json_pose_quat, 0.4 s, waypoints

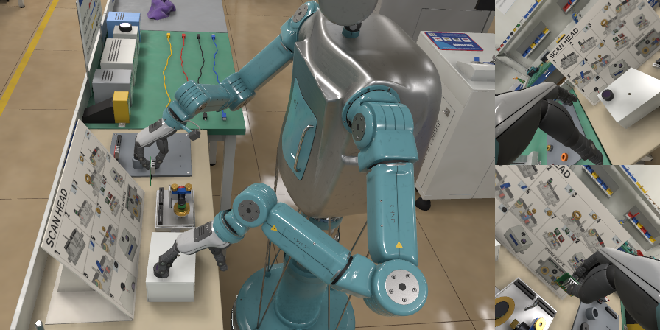R 493 -59 955, 0 0 -100, 100 -2 0, 6, tips 16 37 124, 21 58 125, 4 58 125. L 414 317 987, 1 0 -100, -100 6 -1, 96, tips 15 12 123, 21 -106 124, 4 -107 125. Base. Camera 478 917 1775, -19 -74 -64, -98 17 9
{"right": {"position": [0.493, -0.059, 0.955], "rotation": [0.001, 0.713, 0.701, 0.000], "gripper": 0.006, "thumb": [0.016, 0.037, 0.124], "index": [0.021, 0.058, 0.125], "middle": [0.004, 0.058, 0.125]}, "left": {"position": [0.414, 0.317, 0.987], "rotation": [0.004, -0.686, 0.728, -0.001], "gripper": 0.096, "thumb": [0.015, 0.012, 0.123], "index": [0.021, -0.106, 0.124], "middle": [0.004, -0.107, 0.125]}, "base": [0.000, 0.000, 0.000]}

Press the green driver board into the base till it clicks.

{"right": {"position": [0.472, 0.001, 0.919], "rotation": [0.001, 0.710, 0.704, 0.000], "gripper": 0.000, "thumb": [0.024, 0.087, 0.088], "index": [0.019, 0.023, 0.103], "middle": [0.005, 0.037, 0.113]}}
